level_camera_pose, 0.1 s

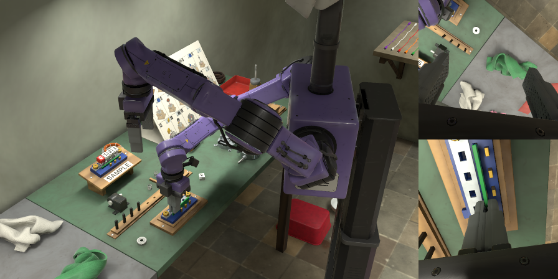R -120 1043 1187, 0 100 0, 82 0 -57, 3. L -174 677 1039, 0 100 0, -15 0 -99, 94. Base. Camera 1916, -1 55 83, 100 1 0
R470761547500600500582500443003 L457669510500600500485500401094 B500500500

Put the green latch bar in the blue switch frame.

R470761547500600500582500443000
